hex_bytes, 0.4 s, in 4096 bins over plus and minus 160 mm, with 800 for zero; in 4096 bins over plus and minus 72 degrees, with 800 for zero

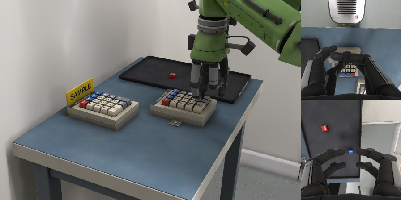R 175 390 1089, -13 99 6, 44 0 90, 24, tips 18 -20 131, 18 20 131, -18 20 130, -18 -20 131. L 136 386 807, 3 100 -1, -45 0 -90, 0, tips 18 -29 112, 18 -43 150, -18 -7 148, -18 7 148. Base. Camera 452, 1 44 90, 100 -2 0

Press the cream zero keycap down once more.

800800800800800800D01800800800800800800800800800800800800800800800800800800C188008137AF8006D07C2800800800800800800800800800
